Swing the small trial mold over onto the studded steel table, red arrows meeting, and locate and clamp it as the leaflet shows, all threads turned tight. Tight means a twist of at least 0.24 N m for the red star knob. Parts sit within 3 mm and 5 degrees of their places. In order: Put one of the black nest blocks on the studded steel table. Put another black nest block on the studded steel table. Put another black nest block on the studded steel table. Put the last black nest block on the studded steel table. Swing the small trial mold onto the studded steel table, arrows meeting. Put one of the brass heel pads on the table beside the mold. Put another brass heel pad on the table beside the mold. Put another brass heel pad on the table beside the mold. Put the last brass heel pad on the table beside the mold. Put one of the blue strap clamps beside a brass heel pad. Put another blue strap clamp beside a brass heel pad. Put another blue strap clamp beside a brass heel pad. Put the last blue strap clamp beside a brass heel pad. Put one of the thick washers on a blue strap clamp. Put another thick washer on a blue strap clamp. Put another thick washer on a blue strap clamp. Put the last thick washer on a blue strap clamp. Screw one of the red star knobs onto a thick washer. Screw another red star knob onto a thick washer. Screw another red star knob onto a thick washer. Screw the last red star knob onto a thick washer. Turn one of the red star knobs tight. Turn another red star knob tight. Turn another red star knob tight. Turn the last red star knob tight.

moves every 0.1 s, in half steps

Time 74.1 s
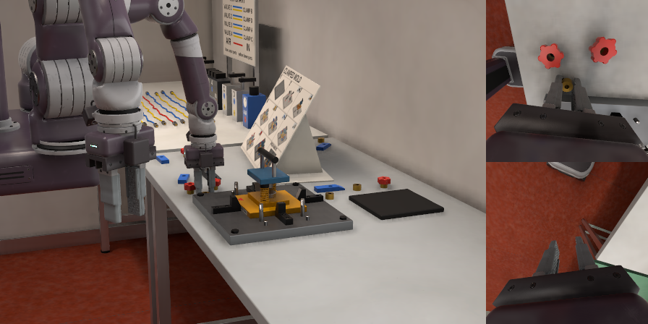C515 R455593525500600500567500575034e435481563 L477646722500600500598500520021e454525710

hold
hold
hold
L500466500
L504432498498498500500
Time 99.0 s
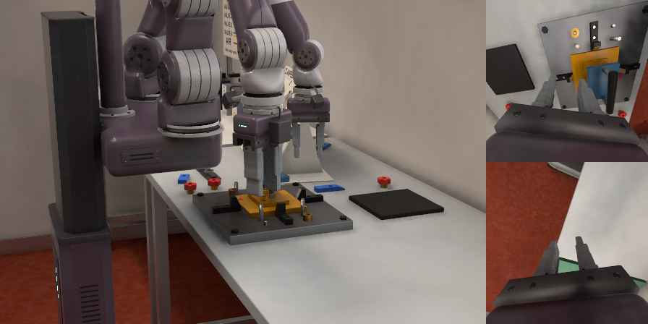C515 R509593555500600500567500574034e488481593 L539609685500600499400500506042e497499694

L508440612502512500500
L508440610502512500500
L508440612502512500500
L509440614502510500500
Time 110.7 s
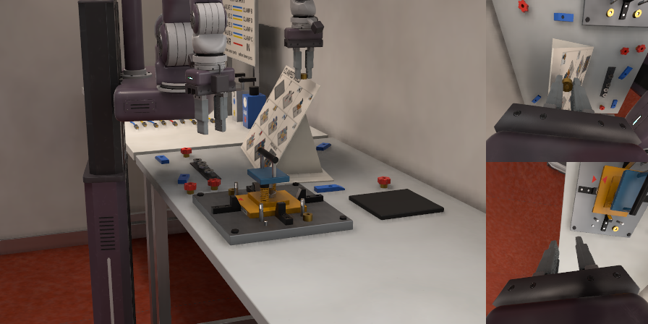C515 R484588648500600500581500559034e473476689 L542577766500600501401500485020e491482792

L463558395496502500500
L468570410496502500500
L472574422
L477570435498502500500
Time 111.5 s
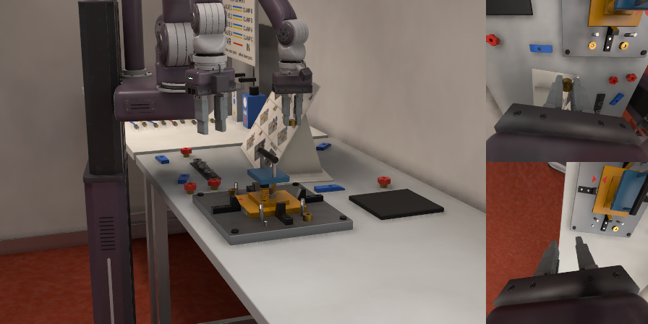C515 R484588648500600500581500559034e472476689 L533603736500600501401500487020e497498770

hold
L500500500
hold
hold
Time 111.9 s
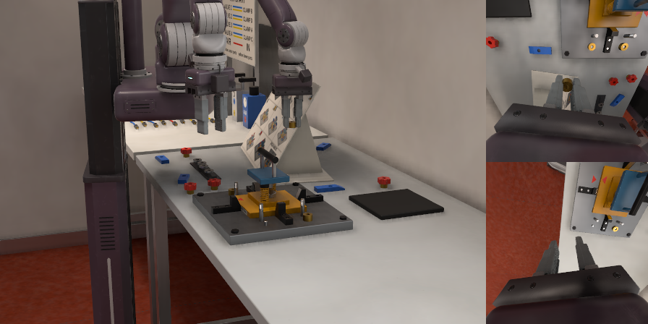C515 R484588648500600500581500559034e472476689 L533604735500600500401500488020e497498770

L498498502 B497496501
B493489504
B488480507
B483472509
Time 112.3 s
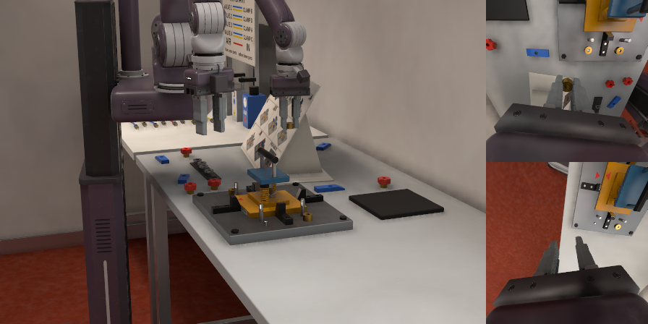C515 R483587643500600500580501560034e471476684 L530604731500600500401500486020e495498766

B478465512
B474458514
B471452516
B468447518
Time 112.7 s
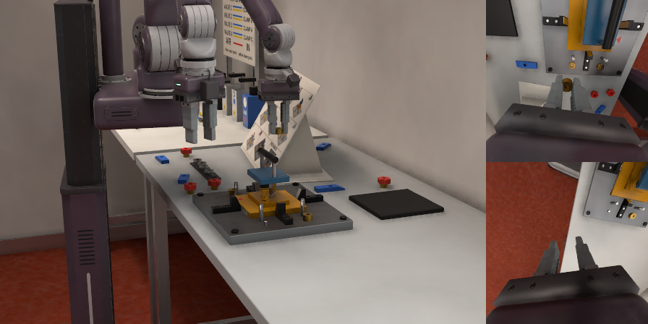C515 R479588624500600500577500563034e465476667 L522604714500600500402500482020e486498749

B466444519
B464442519
B463441520
B464441520
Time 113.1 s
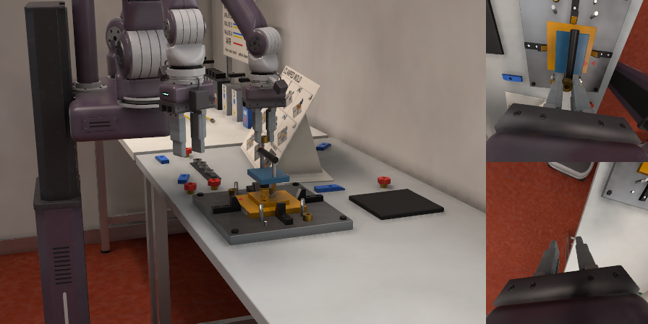C515 R475588599500600500573500568034e459476642 L512604691500600500403500476020e474498725

B465442519
B466444518
B468448518
B471452517
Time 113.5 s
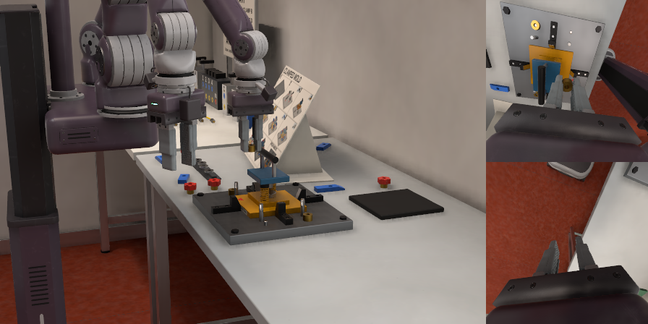C515 R472588576500600500570500572034e454476618 L505604670500600500404500471020e465498701

B474458514
B478465511
B483473509
B488481507
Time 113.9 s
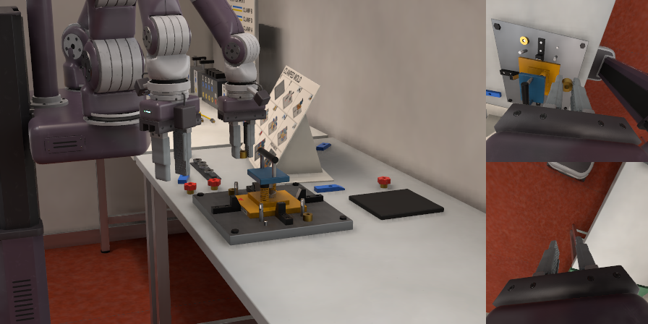C515 R471588562500600500567500574034e451476602 L500604657500600500405500468020e459498686

B493489504
hold
hold
hold
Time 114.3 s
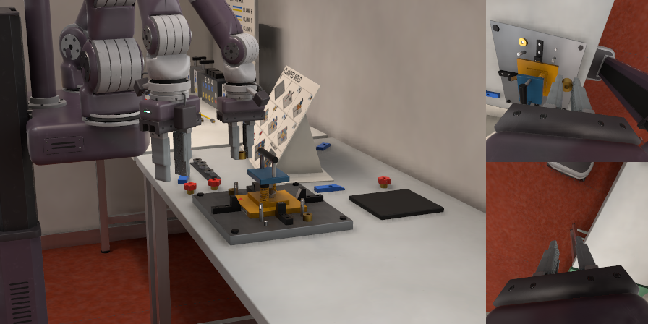C515 R471588561500600500567500574034e450476599 L500604656500600500405500467020e458498683

hold
hold
hold
hold
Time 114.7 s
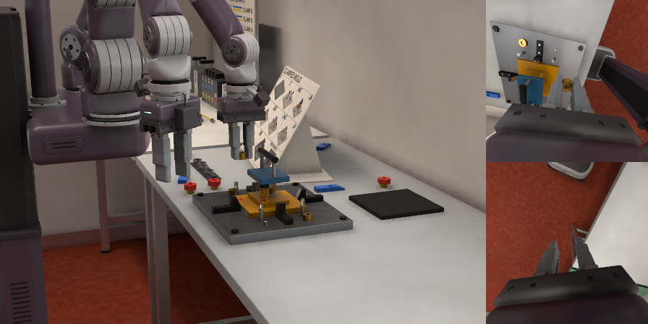C515 R471588560500600500567500574034e451476598 L500604656500600500405500467020e458498683

hold
L512520497
L529544491500502500500
L544568487
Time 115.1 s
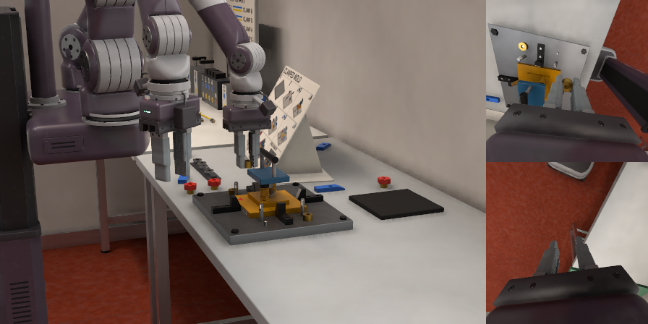C515 R471588561500600500567500574034e451476599 L504610655499600500405500468020e461503681

L550580485498504498500
L544590489
L531590493498502498500
L514576498
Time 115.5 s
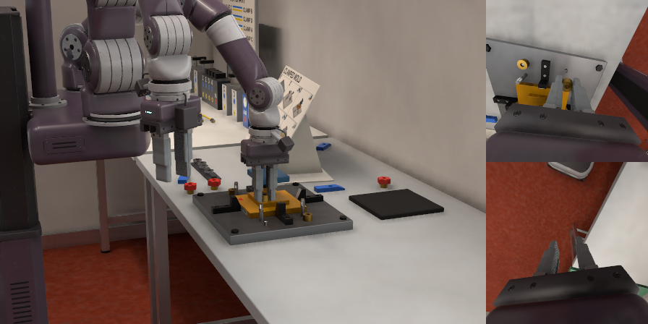C515 R471588561500600500567500574034e451476599 L513629652499600500405499470020e471520677

L504558500
L500532500
hold
hold
hold
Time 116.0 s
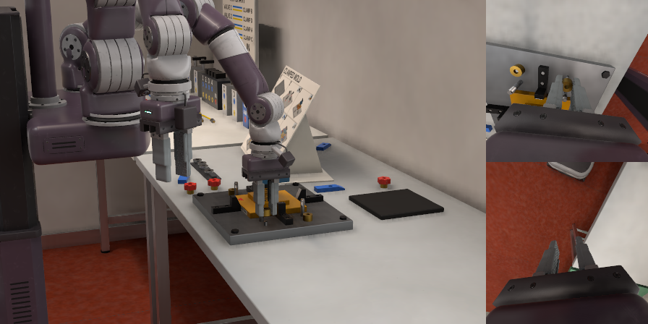C515 R471588561500600500567500574034e451476599 L513635652500600500405500470020e472527676

L498500502
L498506500
L498510500
L498510500
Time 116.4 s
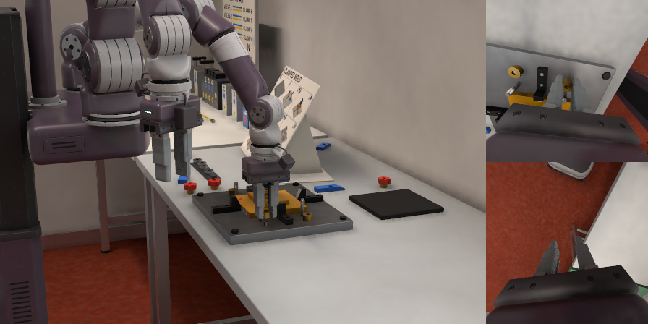C515 R471588561500600500567500574034e451476599 L513637652500600500405500470020e473528676

L498508500
L498508500
L498508502
L498508502
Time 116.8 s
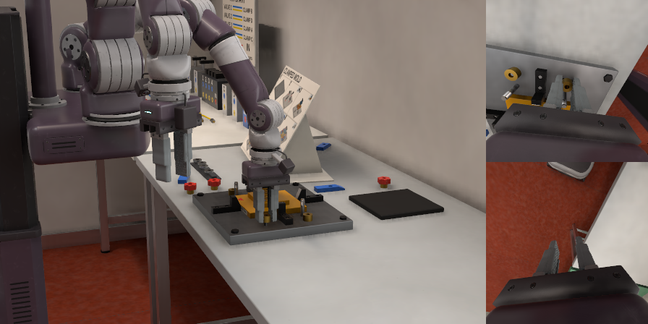C515 R471588561500600500567500574034e451476599 L513639651500600500405500470020e473530676

L498508502
L498508502
L498508502
L498508502
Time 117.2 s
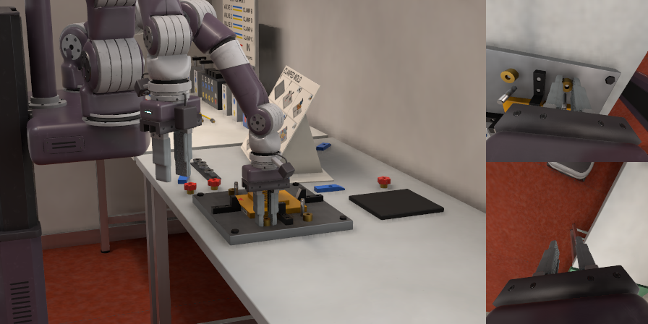C515 R471588561500600500567500574034e451476599 L513641651500600500405500470020e473532676

L498506502
hold
hold
L500498502500500500500
hold
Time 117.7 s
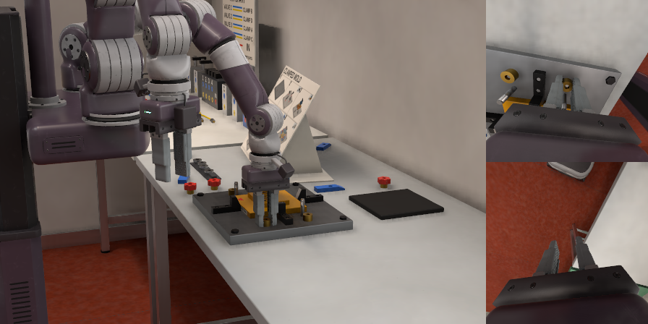C515 R471588561500600500567500574034e451476599 L513641651500600500405500470020e473532676

hold
hold
hold
L498500502500500500513
L498502502
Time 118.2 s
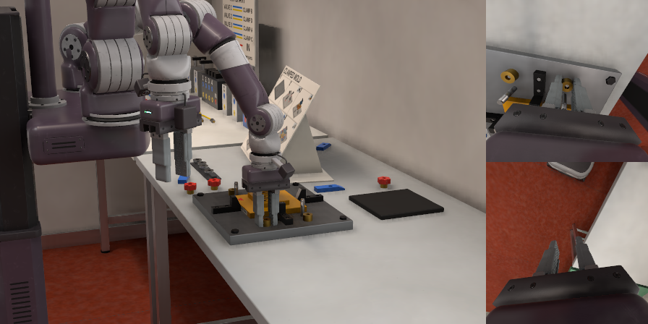C515 R471588561500600500567500574034e451476599 L513641651500600500405500470022e473532676

L498502502
hold
hold
hold
L496486502
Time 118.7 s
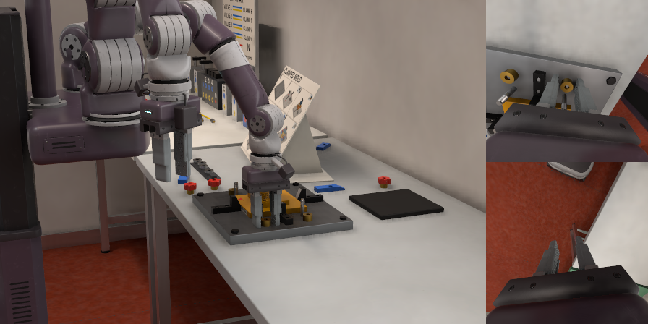C515 R471588561500600500567500574034e451476599 L513641652500600500405500470033e473532675

L496456502
L489428509
L471414527
L448428552502500502513
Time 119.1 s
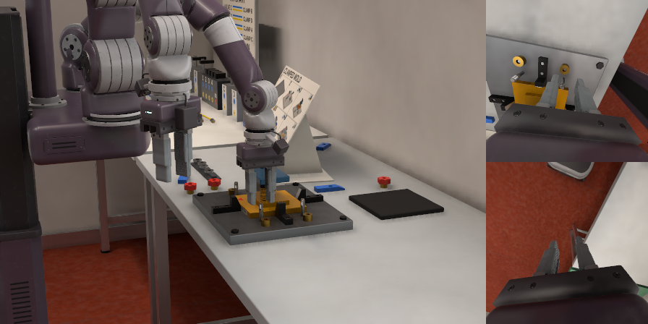C515 R471588561500600500567500574034e451476599 L509627655501600500405501470033e470520678

L429462579502498502500
L418492599
L421504608
L427508613
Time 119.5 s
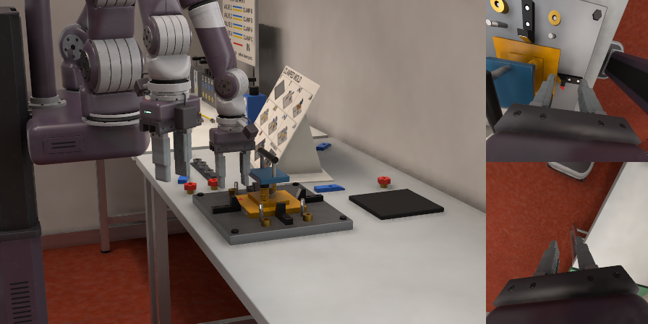C515 R471588561500600500567500574034e451476599 L495625673500600500405500469046e465507688

L432508617502498500500
L438508618
L444508623
L450508625502498502500
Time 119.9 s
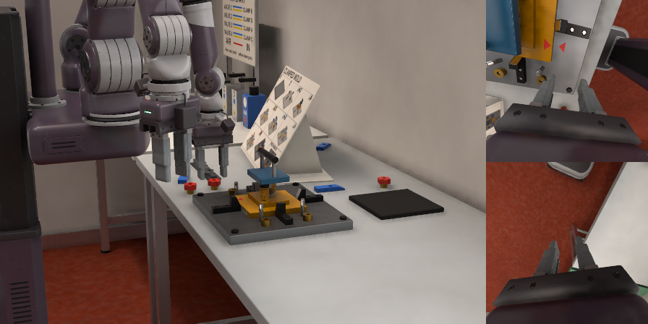C515 R471588561500600500567500574034e451476598 L482627697500600499405500469046e463503702

L453508628
L457508628502498500500
L459508628502498500500
L462508627
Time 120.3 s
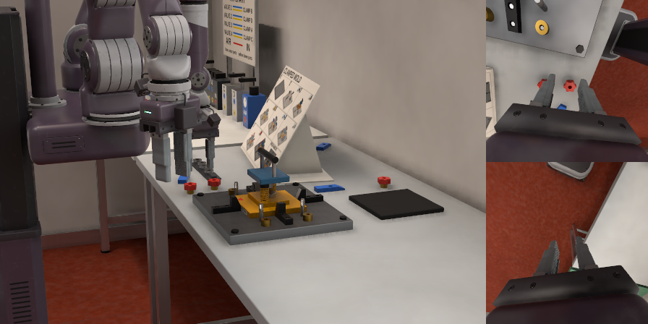C515 R471588561500600500567500574034e451476598 L472629727500600500405500467046e463503723

L468508627
L473506630500498500500
L473502634
L471502632502498500500
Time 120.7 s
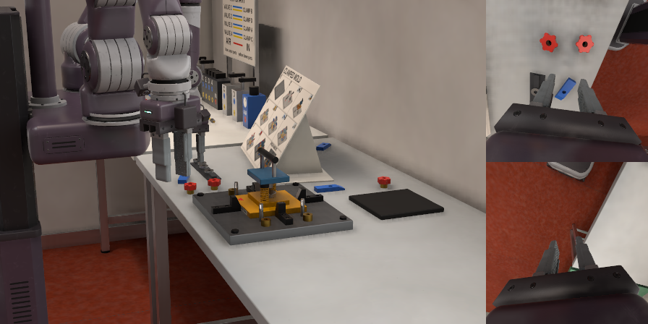C515 R471588561500600500567500574034e451476598 L465631754500600500406500467046e460505747

L471502634502498500500e444512586
L469502631
L465502629
L454508626502498500500
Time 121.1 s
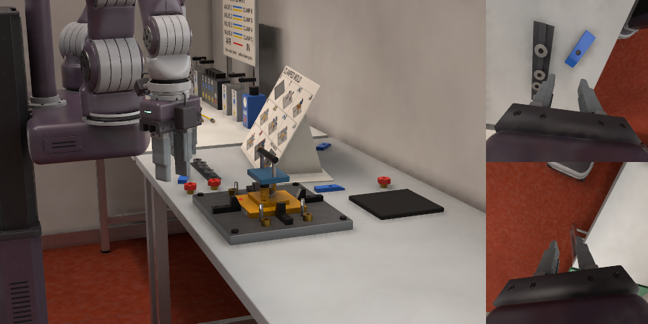C515 R471588561500600500567500574034e451476598 L458633781500600499406500466046e448508765

L450510625
L446508623
L441508614502498500500
L443508598
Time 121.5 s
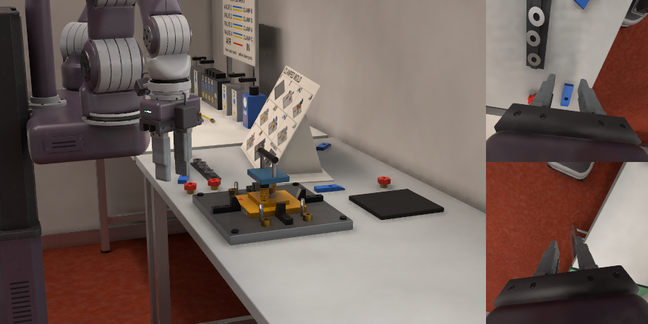C515 R471588561500600500567500574034e451476598 L447635806501600499407500465046e436514777

L451506579
L466502553
L483500524
hold
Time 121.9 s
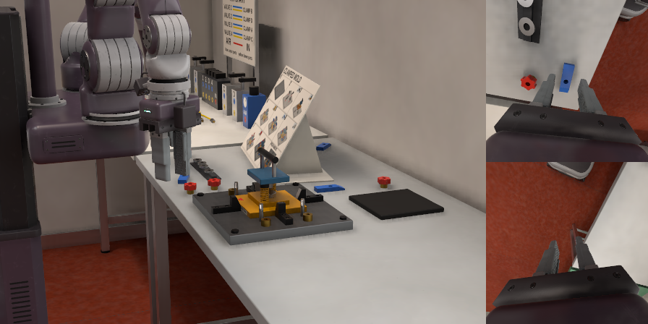C515 R471588561500600500567500574034e451476598 L441635815500600499407500464046e430518782

hold
hold
hold
hold
L500498498
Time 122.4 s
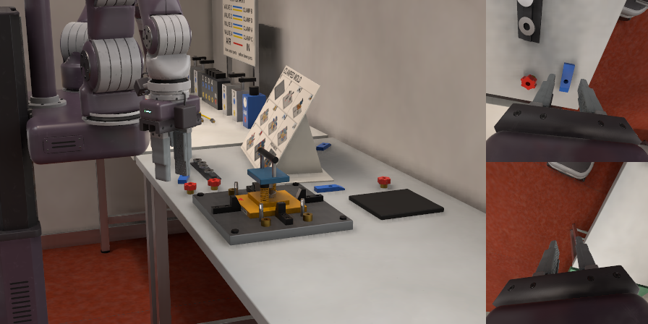C515 R471588561500600500567500574034e451476598 L441635815500600500407500464046e430518782

hold
hold
hold
L498518500
L498536500
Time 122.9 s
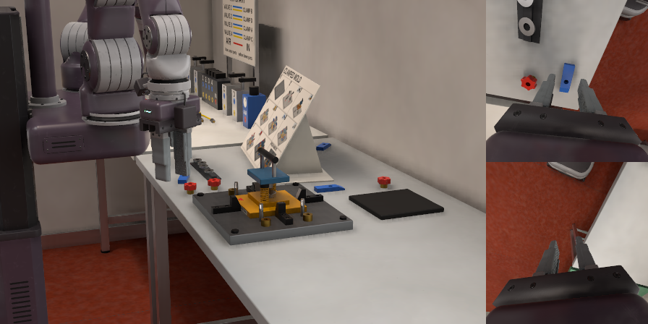C515 R471588561500600500567500574034e451476598 L441637815500600500407500464046e430519782

L498540500502502500500
L498536500
L498530498
L498520498500500500500
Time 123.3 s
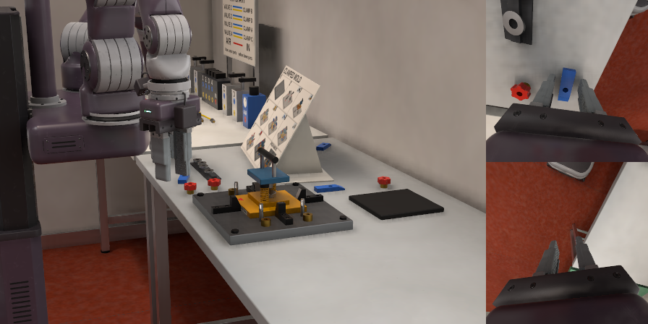C515 R471588561500600500567500574034e451476598 L441644815500600500406500465046e431526784

hold
hold
L500498498500500500460
L500500498500500500460
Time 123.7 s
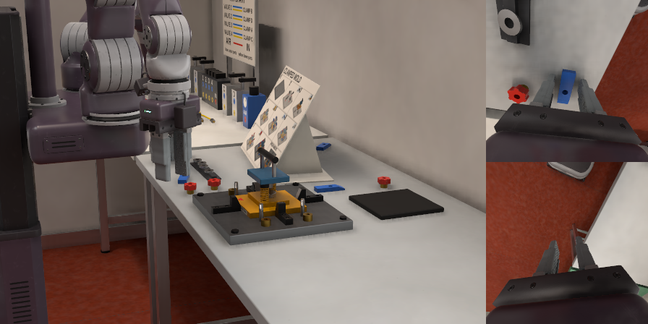C515 R471588561500600500567500574034e451476598 L441646815500600500406500465035e431527785

L500500498500500500465
hold
hold
hold
L500468498
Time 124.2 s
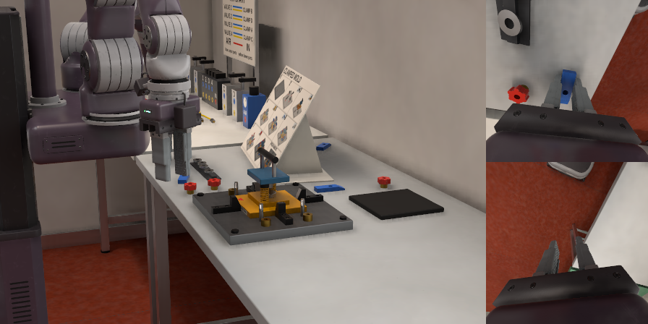C515 R471588561500600500567500574034e451476598 L441646815500600500406500465024e431527785

L503436494500504500500
L513418475500522500500
L526416449500542500500
L541434420500566500500
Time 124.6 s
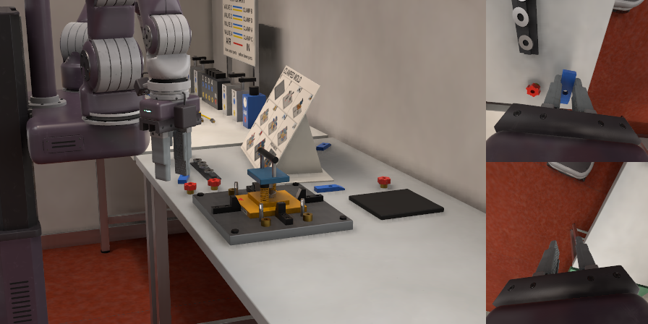C515 R471588561500600500567500574034e451476598 L444631809500600501402500481024e432513778

L552460399498584500500
L557476390498592500500
L557478390498594500500
L557478390498596500500
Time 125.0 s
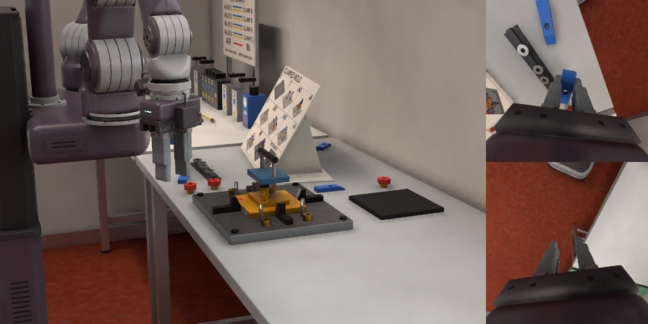C515 R471588561500600500567500574034e451476598 L455625787500600501410500544024e441503766

L557478388500596500500
L557478386500596500500
L557478388498594500500
L559478390498596500500
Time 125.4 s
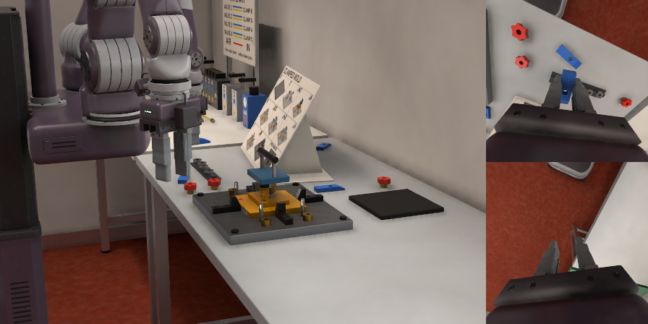C515 R471588561500600500567500574034e451476598 L466621766500600501452499588024e451497749

L557480390498594500500
L557480388498596500500
L557478388496596500500
L559478390496594500500
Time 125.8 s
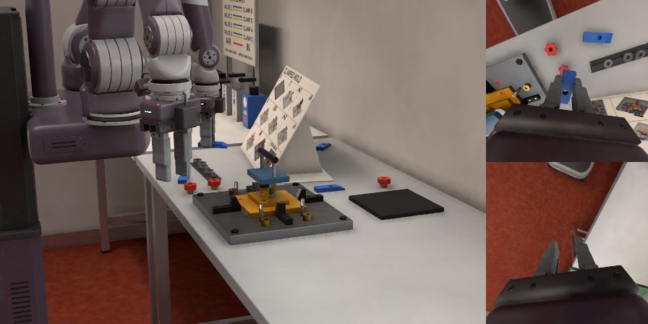C515 R471588561500600500567500574034e451476598 L480617739499600501529499596024e458494731

L559480390498594498500
L557480390498594498500
L556486392496592500500
L549516407496580500500
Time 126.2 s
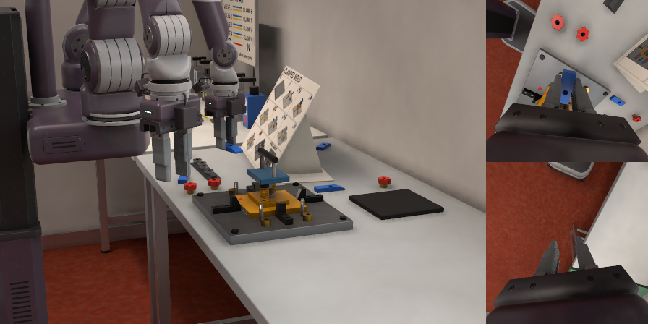C515 R471588561500600500567500574034e451476598 L492613716499600501583500556024e462494715

L536546430498560498500
L520560462498534498500
L508558487
L500534500
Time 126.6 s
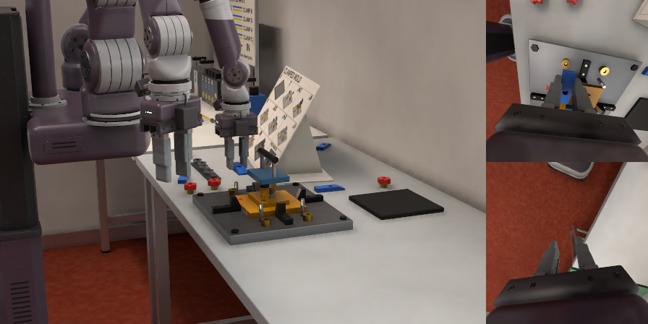C515 R471588561500600500567500574034e451476599 L497625706499600500595501530024e470504709

L498510502
hold
hold
hold
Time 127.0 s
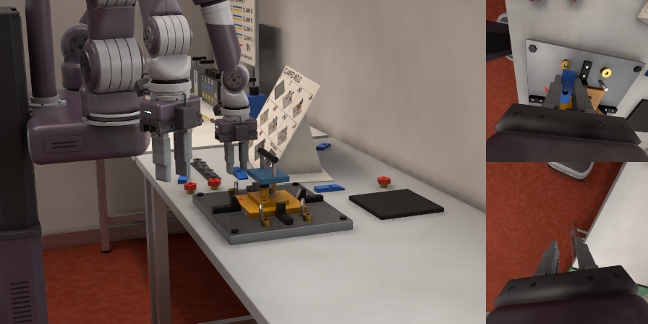C515 R471588561500600500567500574034e451476598 L497626706500600500595500530024e471505709

hold
hold
L498498504
hold
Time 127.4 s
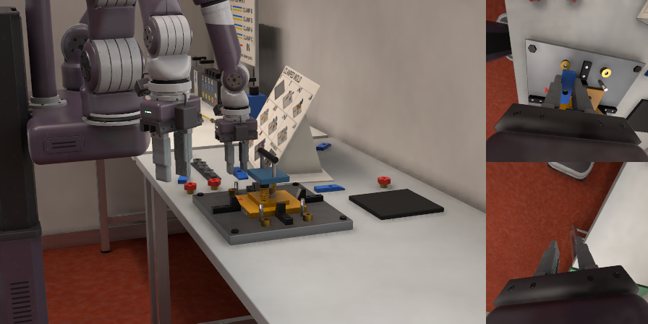C515 R471588561500600500567500574034e451476598 L497626706500600500595500530024e471505709

hold
hold
L496498502
Re500502500 L494502503e508500501
L492506503
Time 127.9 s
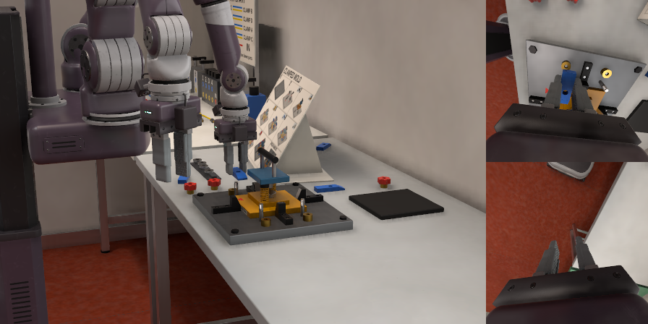C515 R471588561500600500567500574034e451476598 L497627707500600500595500530024e471505709

L492508503
L492508503
L492508503
L494508501
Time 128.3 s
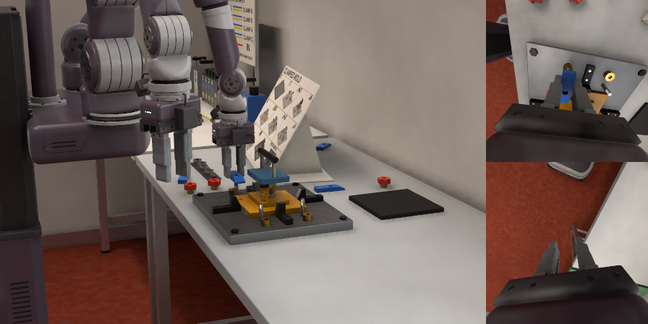C515 R471588561500600500567500574034e451476598 L495629707500600500595500530024e472506709

L498508502
L498510502
L498510502
L498508502
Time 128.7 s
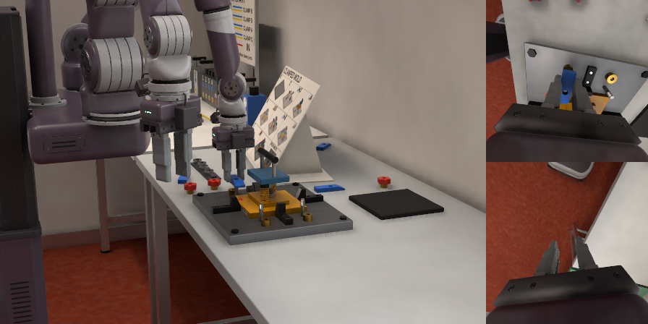C515 R471588561500600500567500574034e451476598 L495632707500600500595500530024e473508709

L498508502
L498510502
L498510502
L498508502
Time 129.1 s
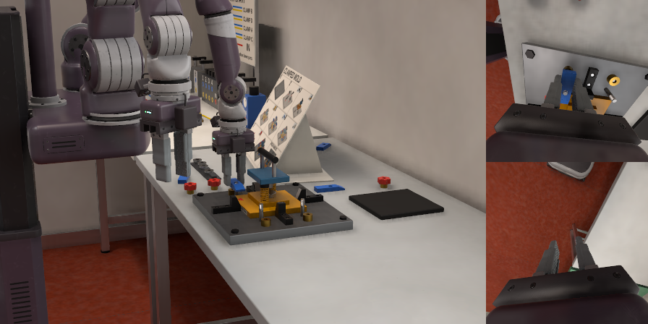C515 R471588561500600500567500574034e451476598 L495634707500600500595500530024e475510709

L498508502
L498510502
L498510502
L498508500
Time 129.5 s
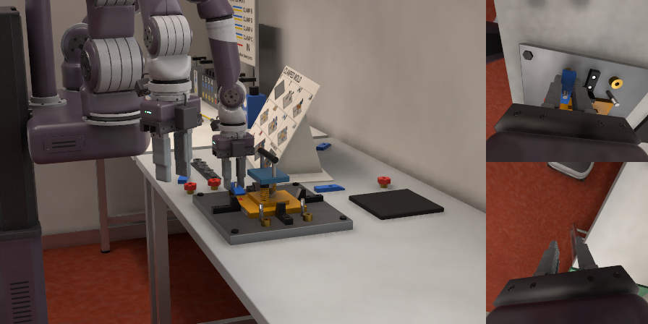C515 R471588561500600500567500574034e451476598 L495637707500600500595500530024e476513709

L498508500
hold
hold
hold
L498498502
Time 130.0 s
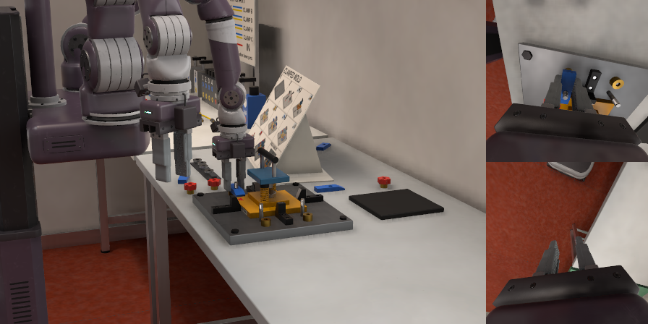C515 R471588561500600500567500574034e451476598 L495637707500600500595500530024e476513709

hold
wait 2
L500500502500500500512
hold
L498502502
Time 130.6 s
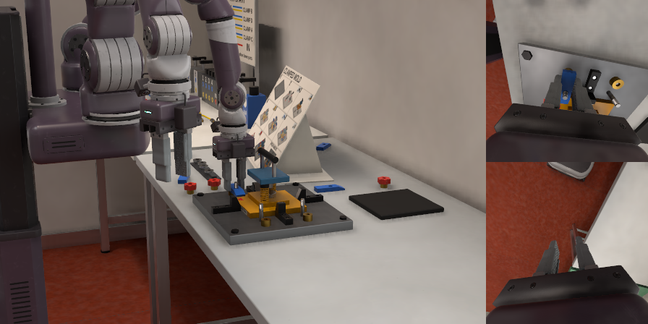C515 R471588561500600500567500574034e451476599 L496637707500600500595500530024e476513709

hold
hold
hold
hold
hold
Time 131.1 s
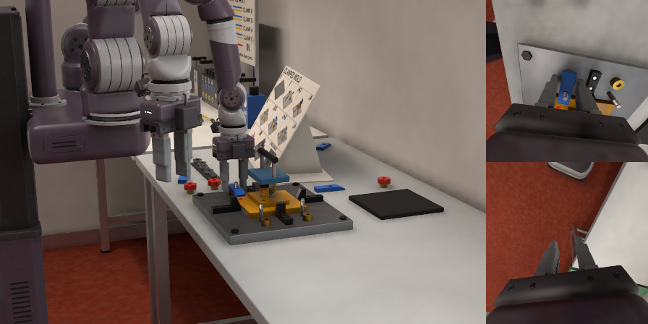C515 R471588561500600500567500574034e451476598 L495638707500600500595500530036e476514709

L498496502
L498476502
L495448506500502498500
L479442528500506500500
